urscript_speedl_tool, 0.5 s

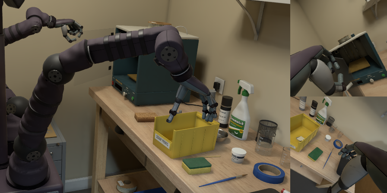R 172 369 971, 0 100 0, 90 0 44, 114, tips 15 -24 137, 21 109 141, 4 109 141, -13 110 136, -28 111 118. L -329 291 1781, 57 78 24, -62 61 -50, 3, tips 17 -28 122, 17 -56 123, 7 -35 80, -9 -32 71, -22 -32 62. Camera 628, 3 31 95, 100 -10 0

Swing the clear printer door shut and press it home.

speedl(in_tool([-0.001, 0.000, 0.001, 0.00, 0.00, 0.00]), a=5) # right
rq_move(0) # right
set_thumb([0.000, 0.000, 0.000]) # right
set_index([0.000, 0.000, 0.000]) # right
set_middle([0.000, 0.000, 0.000]) # right
set_ring([0.000, 0.000, 0.000]) # right
set_little([0.000, 0.000, 0.000]) # right
speedl(in_tool([0.166, -0.110, 0.113, -0.06, -0.02, -0.04]), a=5) # left
rq_move(248) # left
set_thumb([0.000, 0.000, 0.000]) # left
set_index([0.000, 0.000, 0.000]) # left
set_middle([0.000, 0.000, 0.000]) # left
set_ring([0.000, 0.000, 0.000]) # left
set_little([0.000, 0.000, 0.000]) # left
